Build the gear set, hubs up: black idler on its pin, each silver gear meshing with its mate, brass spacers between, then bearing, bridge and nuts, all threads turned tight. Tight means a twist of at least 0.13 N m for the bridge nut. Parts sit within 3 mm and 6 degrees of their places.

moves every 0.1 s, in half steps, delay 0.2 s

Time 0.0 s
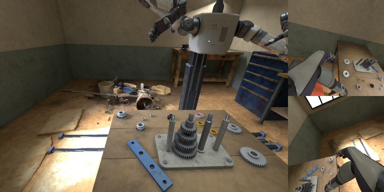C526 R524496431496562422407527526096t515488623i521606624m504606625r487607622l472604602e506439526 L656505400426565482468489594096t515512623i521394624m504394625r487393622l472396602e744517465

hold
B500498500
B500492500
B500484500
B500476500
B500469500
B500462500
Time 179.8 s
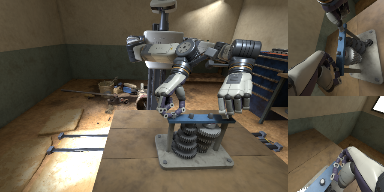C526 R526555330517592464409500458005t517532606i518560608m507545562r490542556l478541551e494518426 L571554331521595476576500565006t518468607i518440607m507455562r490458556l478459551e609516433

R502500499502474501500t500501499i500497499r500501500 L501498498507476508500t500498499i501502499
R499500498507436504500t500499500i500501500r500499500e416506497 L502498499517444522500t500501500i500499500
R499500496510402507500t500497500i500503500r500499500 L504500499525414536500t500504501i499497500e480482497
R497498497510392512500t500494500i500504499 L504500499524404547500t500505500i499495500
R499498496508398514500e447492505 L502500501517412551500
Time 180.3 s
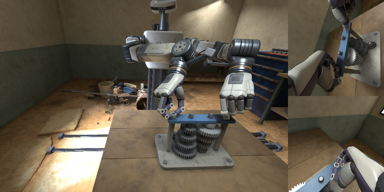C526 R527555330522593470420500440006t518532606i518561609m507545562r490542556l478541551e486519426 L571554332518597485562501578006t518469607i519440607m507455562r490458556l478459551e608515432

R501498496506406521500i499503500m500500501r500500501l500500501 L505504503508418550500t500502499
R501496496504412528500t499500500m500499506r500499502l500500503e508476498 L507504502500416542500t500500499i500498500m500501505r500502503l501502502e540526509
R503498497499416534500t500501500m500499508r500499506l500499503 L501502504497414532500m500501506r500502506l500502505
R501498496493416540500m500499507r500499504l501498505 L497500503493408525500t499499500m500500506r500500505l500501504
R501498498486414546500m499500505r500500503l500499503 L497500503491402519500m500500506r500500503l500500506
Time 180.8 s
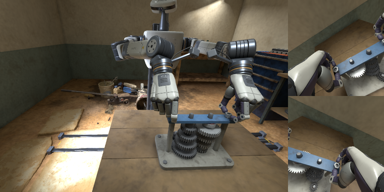C526 R527555330520598499495500400014t517526606i517566608m507544564r490541557l478541552e475517426 L571555332481598497489500599014t518474606i518434607m507455563r490458557l478459551e612516433

R502500499477410548500m499500504r500500502l500500503 L497502503489398514500m500500505r500500502
R502500501469404544500r500500502l500500502 L497502503488392510500m500501504r500500502l501501503
R498504501470414534500r500500502e475508499 L495502504490402507500r500500502l501500501
R498502499482448518500r500500502 L494500502495442504500r500500502
R499500498493482506500r500500502l500500501 L498500501498478501500r500500502
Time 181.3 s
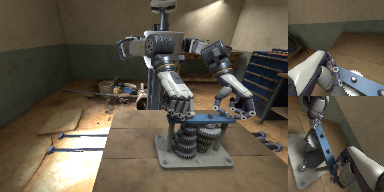C526 R526554329483597482573500431012t517527606i517567608m506543574r490540563l478540558e478516426 L571555332482592467412500548013t517473606i518433607m507456573r490459563l479461559e597517432

L504500501
hold
R498500501t500503500i501496499r500500501l501499501 Lt500496500i500503500
Rt500505500i501494499 Lt500495500i500505500
Ri501495500
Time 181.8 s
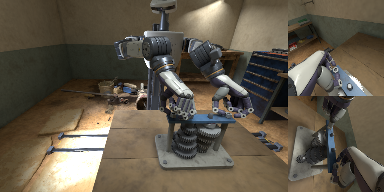C526 R526554329482595474582500443012t517527606i517567608m506543574r490540565l478540559e478516426 L571555332487592462405500532013t517473607i518434607m507457574r490459566l479461559e593517432

Ri500495500 Li500505500
Rt500497500i500495500 Lt500502500i500505500
Rt500498500i500499500 Lt500502499i500501499
Rt500502499i500498499m500500499r500500499l500500499 Lt500498498i500502498m500500499r500500499l500500499
Rt501504498i501497497m500500497r500500497l500500497 Lt501494497i501503497m500500497r500500497l500500497
